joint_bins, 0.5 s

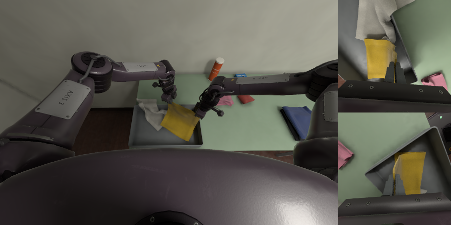R joints 89 41 -124 103 -52 -11 88, 446 -188 203, 9 3 -100, -87 48 -6, 4. L joints 84 2 -118 60 -55 11 33, 545 -12 203, 1 -12 -99, 87 -48 7, 3. Torso joints 939. Base. Head 0 62. Camera 123 -2 850, 46 0 -89, 0 -100 0

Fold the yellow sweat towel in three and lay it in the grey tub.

127 127 128 125 129 129 127 14 127 126 127 124 128 129 127 0 128 128 128 128 128 128
